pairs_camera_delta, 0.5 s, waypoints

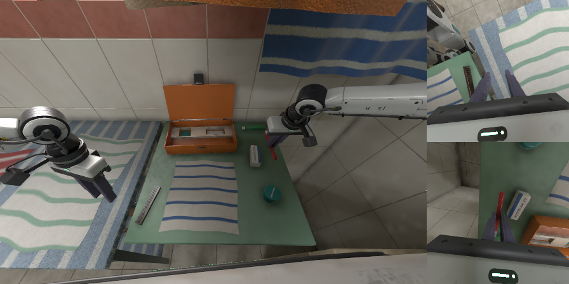R 239 8 586, -1 43 90, -100 2 -2, 12. L -342 167 445, -4 77 63, -97 -19 16, 44. Base. Head -4 49. Camera 519, 0 -66 -75

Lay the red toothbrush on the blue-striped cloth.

R: position x=-90 y=+38 z=-33 rotation rx=-2.9 ry=+18.0 rz=+22.2 grip=-2 | L: position x=+0 y=+0 z=+0 rotation rx=+0.0 ry=-0.2 rz=-0.3 | base forward=+0 left=+0 turn_left=+0.0 | head pan=-0.4 tilt=-0.1
